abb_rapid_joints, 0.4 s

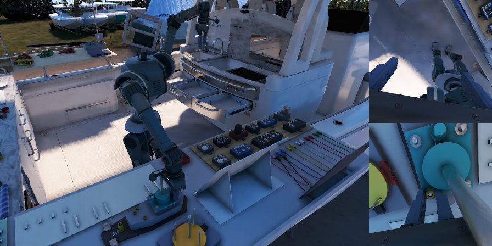R joints -54 129 -6 67 -28 50 101, 426 -593 92, 0 1 -100, -77 64 0, 18. L joints -1 141 36 93 -32 109 -148, 312 276 536, 0 0 -100, 0 -100 0, 110. Torso joints 508. Base. Camera 689 -1257 865, -27 82 -51, 95 31 0
T_ROB_R: MoveAbsJ [-54.1,128.9,-6.2,67.2,-28.2,49.8,101.1], vmax, fine, tool0;
T_ROB_R: g_MoveTo 18.2;
T_ROB_L: MoveAbsJ [-0.7,141.3,36.5,93.3,-32.5,108.5,-148.3], vmax, fine, tool0;
T_ROB_L: g_MoveTo 110.0;
Set_torso [508.2];
Set_base [0.0,0.0,0.0];

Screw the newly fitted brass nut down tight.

T_ROB_R: MoveAbsJ [-55.0,131.6,-9.5,67.0,-22.2,49.0,125.0], vmax, fine, tool0;
T_ROB_R: g_MoveTo 9.2;
T_ROB_L: MoveAbsJ [-0.6,141.2,36.4,93.4,-32.5,108.5,-148.3], vmax, fine, tool0;
Set_base [-0.2,-0.1,0.0];
